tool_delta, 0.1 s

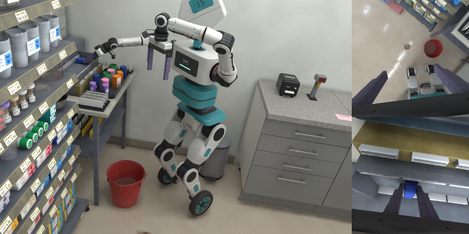R -568 825 2160, -78 63 8, -11 0 -99, 34. L -24 571 1443, 0 100 0, -62 0 78, 128. Base. Camera 952, 6 49 87, 99 -12 0

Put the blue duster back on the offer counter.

R495462496501501500495 L500501500500500500500 B500500500
